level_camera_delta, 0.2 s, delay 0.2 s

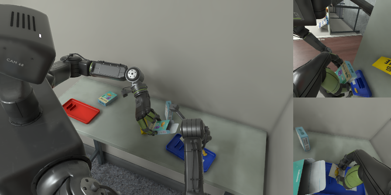R 180 709 577, -21 96 19, 79 5 61, 21, tips 14 28 124, 24 64 125, 6 64 125, -10 41 61, -21 40 56. L 47 675 615, 70 65 -29, 39 -1 92, 51, tips 15 -14 124, 23 -80 126, 6 -80 125, -10 -43 56, -22 -42 51. Base. Camera 773, 1 65 76, 100 -1 0

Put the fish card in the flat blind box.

R492459502488486481485t501503499i500498499m500500500r500500500l501500500 L500500500500500500485t500482497i499507500m500509498r500500500l500500500 B500500500
